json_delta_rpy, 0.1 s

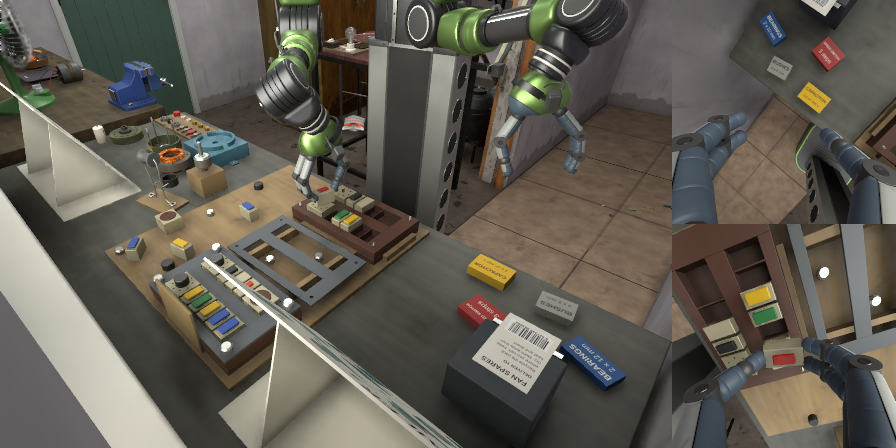R 352 22 109, 0 -1 -100, 92 -38 0, 38, tips 0 -28 145, 12 27 146, -12 27 146. L 232 396 216, 17 27 -95, 38 -90 -19, 80, tips 0 49 146, 12 -48 147, -12 -48 147. Base. Camera 941 479 558, -66 -48 -59, -57 82 -3

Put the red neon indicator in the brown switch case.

{"right": {"position": {"x": -15.0, "y": 17.1, "z": -0.1}, "rotation": {"roll": 0.4, "pitch": -0.1, "yaw": 2.2}, "grip": 0.19}}
